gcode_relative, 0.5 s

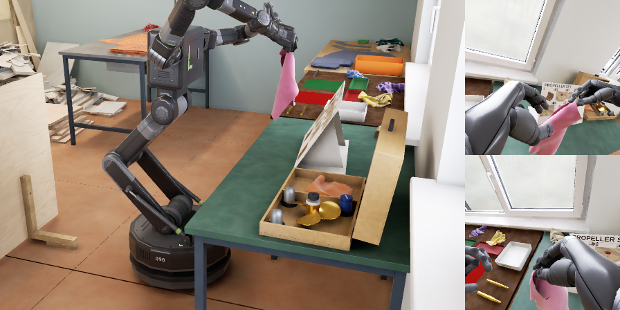R 505 38 1179, 0 71 -71, 100 0 0, 0, tips 15 43 125, 25 53 126, 6 53 126, -10 43 56, -22 42 51. L 465 160 1184, 5 -86 -50, -100 -1 -8, 26, tips 15 -27 124, 24 -67 125, 6 -67 125, -10 -40 66, -21 -39 59. Base. Camera 904 -2218 1556, -26 90 -36, 96 28 2

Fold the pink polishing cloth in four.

T1 G91 G1 X0.0 Y0.0 Z0.0 A0.0 B0.0 C0.0 S0.4
